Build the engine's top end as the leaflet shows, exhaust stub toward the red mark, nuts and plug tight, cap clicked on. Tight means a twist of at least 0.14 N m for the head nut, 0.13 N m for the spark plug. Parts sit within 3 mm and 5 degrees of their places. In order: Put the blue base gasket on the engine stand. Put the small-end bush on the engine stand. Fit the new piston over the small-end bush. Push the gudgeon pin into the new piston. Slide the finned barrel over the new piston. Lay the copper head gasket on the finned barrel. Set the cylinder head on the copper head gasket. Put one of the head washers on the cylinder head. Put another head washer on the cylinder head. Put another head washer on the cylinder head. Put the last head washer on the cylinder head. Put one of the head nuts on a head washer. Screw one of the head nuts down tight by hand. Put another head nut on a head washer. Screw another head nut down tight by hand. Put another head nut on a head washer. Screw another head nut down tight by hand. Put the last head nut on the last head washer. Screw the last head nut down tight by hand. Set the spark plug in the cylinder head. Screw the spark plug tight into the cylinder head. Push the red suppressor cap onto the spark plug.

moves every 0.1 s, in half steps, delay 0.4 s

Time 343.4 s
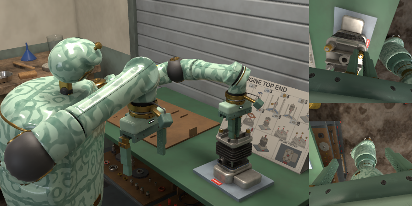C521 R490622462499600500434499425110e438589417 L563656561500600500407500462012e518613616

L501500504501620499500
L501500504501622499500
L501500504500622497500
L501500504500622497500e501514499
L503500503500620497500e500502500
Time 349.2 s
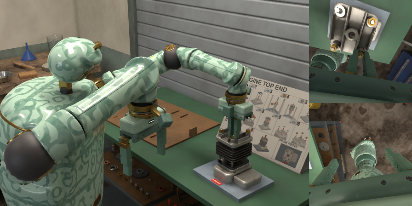C521 R490622462499600500434499425110e438589417 L563656561500600501544500410012e515601615

L497500503500622500500
L497500503500622500500
L499500504500622500500
L499500504500622500500
L499500504500622497500
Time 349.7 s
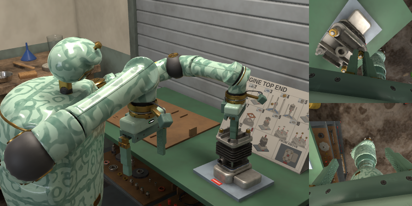C521 R490622462499600500434499425110e438589417 L563656561500600500440500420012e517610616

L500500503500620497500
L501500504501620499500
L501500504501622499500
L501500504501622499500
L501500504500622497500
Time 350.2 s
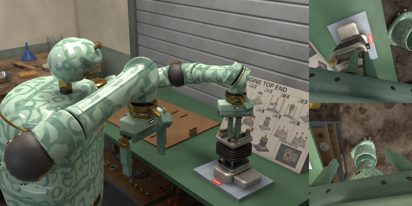C521 R490622462499600500434499425110e438589417 L563656561500600500404500528012e519618615

L501500504500616497500e501510499
L503500503500590497500
L503500503500562500500e500496500
L503500503500546500500
L503500503501542499500
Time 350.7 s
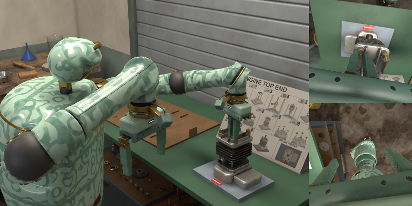C521 R490622462499600500434499425110e438589417 L563656561500600500470500595012e520625614

L503500503500544497500e500500503
L503500503500544497500
L503500503500544497500e500498503
L501500501501542499500
L501500501500532500500e500494500
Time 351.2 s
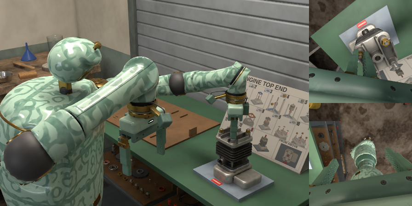C521 R490622462499600500434499425110e438589417 L563656561500600500523500597012e520625613

L500500500500496500500e500500500
hold
hold
hold
hold
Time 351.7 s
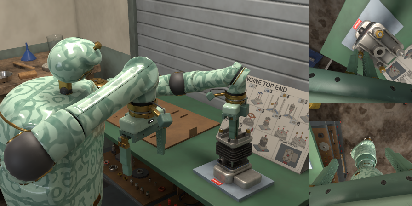C521 R490622462499600500434499425110e438589417 L563656561500600500553500585012e520625614

hold
L500500500500530500500e499496501
L500500500500556500500
L499500501500548500500
hold
hold
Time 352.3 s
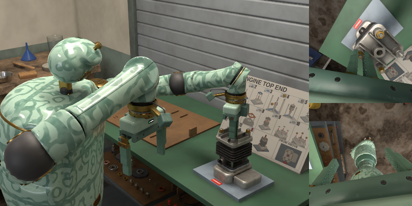C521 R490622462499600500434499425110e438589417 L563656561500600500553500585012e520625614

hold
hold
L500500500500502500512
hold
hold
L499498501
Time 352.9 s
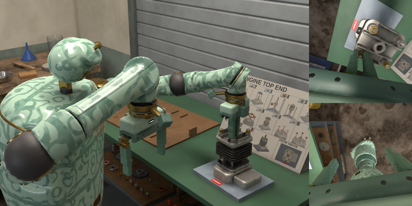C521 R490622462499600500434499425110e438589417 L563656561500600500569500572013e520625613

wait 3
L494478506500496500500
L486460520500490500500e493458524
L465466556500474500500e476456573
L443486594500456500500
L432502616499444501500
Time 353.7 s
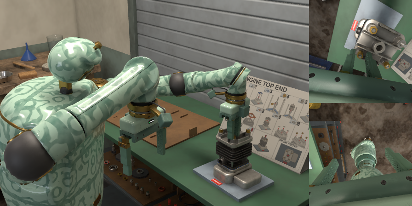C521 R490622462499600500434499425110e438589417 L563656561500600500569500572025e520624614

L428508621500442503500
L428516618500444503500
L428522615500444503500
L428528618501442501500
L428530618501442501500
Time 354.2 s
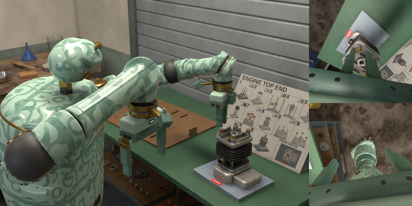C521 R490622463499600500434499425110e438589417 L551651581501600499542500591025e508618640

L428530615500442503500
L426530613500442503500
L426530616501444504500
L425532618503442503500
L425532618501442501500
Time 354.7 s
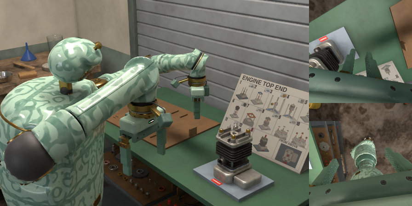C521 R490622462499600500434499425110e438589417 L532658611502600499492501600025e482622665

L425530615501442501500
L425530615501442501500
L425530615501442501500e380520497
L425530612501444501500e386524488
L422530615501442501500e396522482
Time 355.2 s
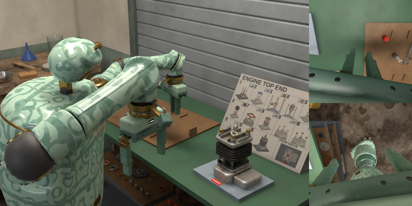C521 R490622462499600500434499425110e438589417 L513666640501600499445501583025e449629675

L422530615501442501500e404522476
L421530616501442501500e418522473
L421530616501442501500e432522474
L422528612503444500500e449520477
L421530611503444500500e459524478
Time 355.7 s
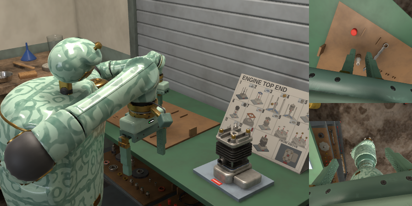C521 R490622462499600500434499425110e438588417 L493673668500600499411501545025e420634672

L419530612501442501500e472522483
L419528612501442501500e487520490
L418530613501442501500e493516493
L418530613503442500500e506514500
L415528613504442501500e518514507
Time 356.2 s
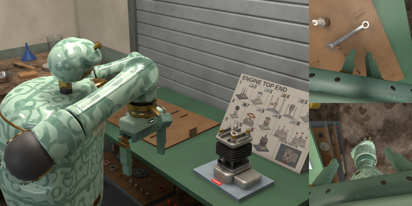C521 R490622462499600500434499425110e438589417 L472682696501600499400501496025e408640666

L418528611503442503500e534510515
L424528605503444503500e548502520
L439534581504458501500
L461532552504474501500
L481518527504486501500
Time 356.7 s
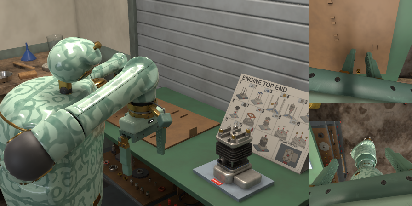C521 R490622462499600500434499425110e438589417 L450690724501600499415500447025e411644667

L493506513
hold
hold
hold
L501502501500490500500
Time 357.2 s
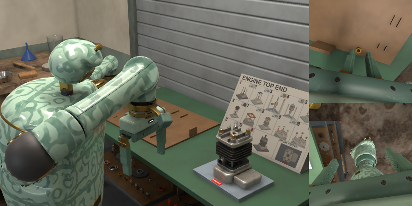C521 R490622462499600500434499425110e438589417 L439697739500600499433500426025e419644670

L503506500500480500500
L504508501500476500500
L504508501500478500500
L501508501500486500500
L500510500500494500500
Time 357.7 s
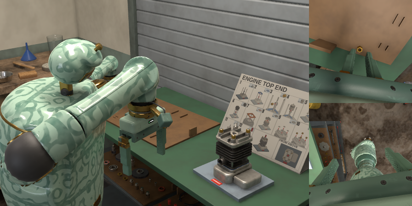C521 R490622462499600499434499425110e438589417 L439697739500600500437500423025e419644670

L500510500
L500510500
L500510500
L500510500
L500510500
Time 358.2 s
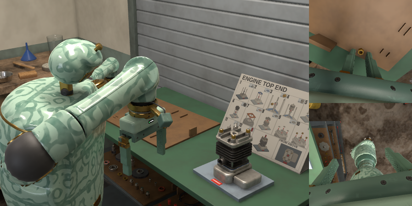C521 R490622462499600499434499425110e438589417 L440700739500600500447500415025e420645670

L500510500
L500510500
L499510499
L500500500
hold
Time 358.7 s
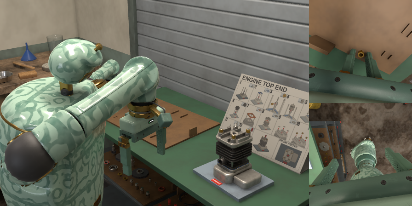C521 R490622462499600499434499425110e438589417 L440703739500600500447500415025e421646670

L500500500
hold
hold
hold
L499500499500500500482
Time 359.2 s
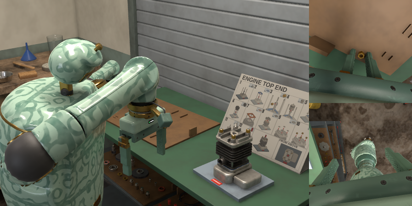C521 R490622462499600499434499425110e438589417 L440703739500600500447500415024e421646670

hold
L499498501
hold
hold
hold
L506480489500498500500
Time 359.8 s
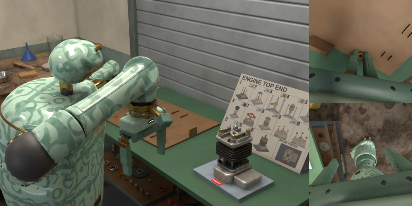C521 R490622462499600499434499425110e438589417 L440703739500600500447500415012e420646670

L517460475500494500500
L542454445500484500500
L568460418499476499500
L581466397497472500500
L584466391496470499500
